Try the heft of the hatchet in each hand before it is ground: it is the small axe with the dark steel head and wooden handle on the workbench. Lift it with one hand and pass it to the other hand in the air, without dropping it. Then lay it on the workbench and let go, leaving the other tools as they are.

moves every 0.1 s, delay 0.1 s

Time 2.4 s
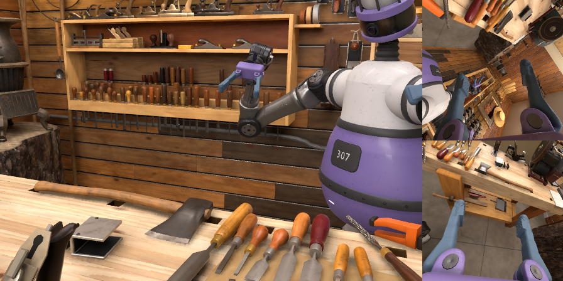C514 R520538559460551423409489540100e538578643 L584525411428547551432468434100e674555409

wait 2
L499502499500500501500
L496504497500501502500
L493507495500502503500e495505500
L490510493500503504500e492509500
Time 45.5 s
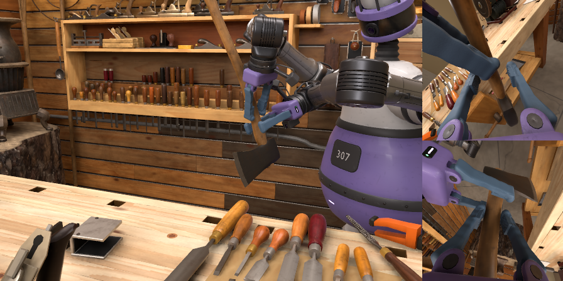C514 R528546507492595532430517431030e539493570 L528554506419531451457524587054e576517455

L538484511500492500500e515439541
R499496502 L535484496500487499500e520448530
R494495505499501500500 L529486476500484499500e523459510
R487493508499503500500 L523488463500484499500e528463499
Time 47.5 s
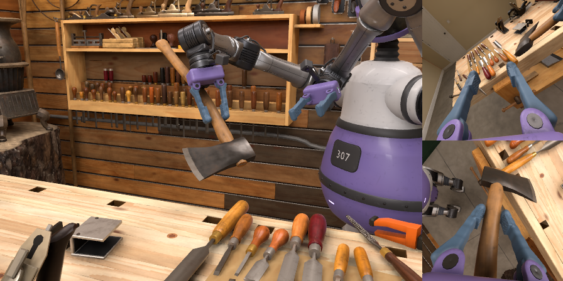C514 R502547491525589462407510464030e525510582 L556541486447531421424525560054e601472470

R480506475483509496500e494519499
R476510477484509497500e495522498
R473514479485509498500e496524495
R474521483488508499500e497525493
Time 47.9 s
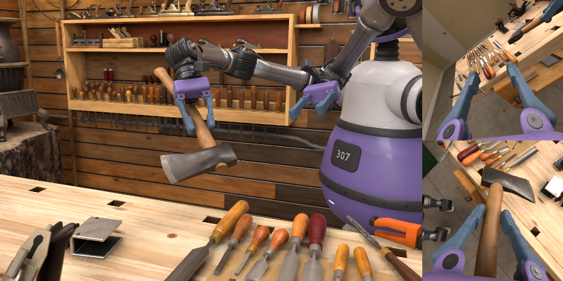C514 R492551480523577440404509475030e523518580 L556541486447531421424525560054e601472470

R479529488493505500500e499524489
R487531493497503500500e500520490
R495526494
R499518495
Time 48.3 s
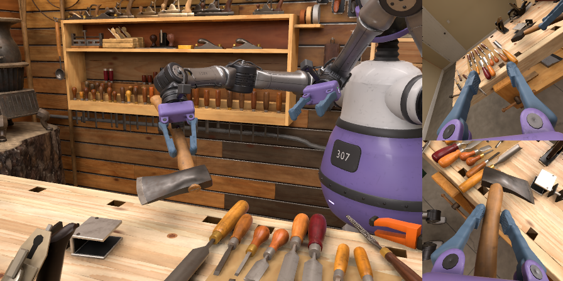C514 R483564475518571432402509483031e523528575 L556541485447531421424525560054e601472470

R501511496
R501506498
hold
hold
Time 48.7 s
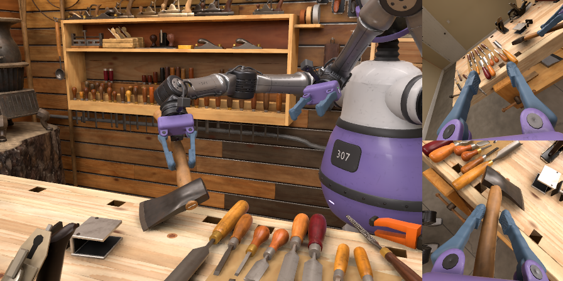C514 R483570473517570430402507483029e523532574 L556541486447531421424525560054e601472470

hold
R501504498
R500510496
R500517497
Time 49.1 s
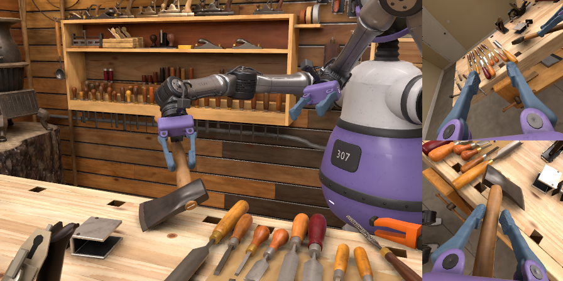C514 R483571473517570430402507483029e524533574 L556541486447531421424525560054e601472470

R500521498499500499500
R500519501496500498500
R499515503493500497500
R499514504491500496500
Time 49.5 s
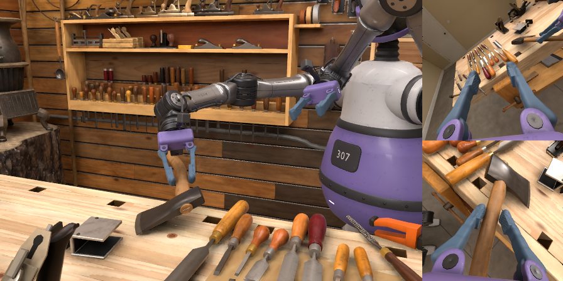C514 R483580472518568429402507483029e524538573 L556541486447531421424525560054e601472470

R500514503490501495500
R500511502490500496500
R500510500492499498500
R500507500496500499500
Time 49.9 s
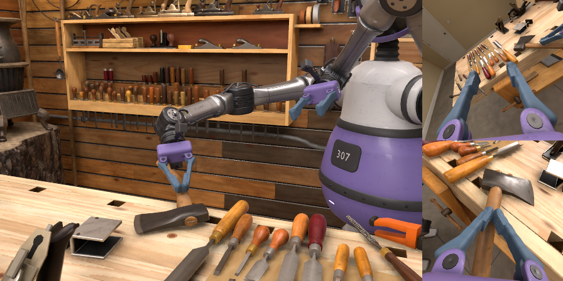C514 R482585473521556420402510481000e522546578 L556541486447531421424525560054e601472470

R500500500501500500500
hold
hold
hold
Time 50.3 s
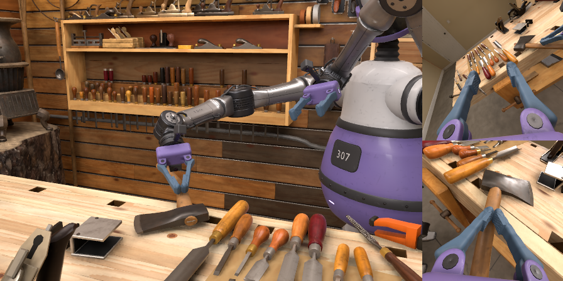C514 R482585473521553418402510481000e522548579 L556541486447531421424525560054e601472470

hold
R500496500
R500491501
R502486506500500501500
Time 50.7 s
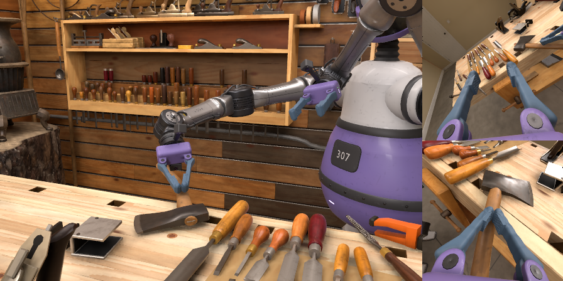C514 R482584473521553418402510481000e522547579 L556541486447531421424525560054e601472470

R506485513500499502500
R508490521500499502500
R511497526501499503500
R512501528501498503500
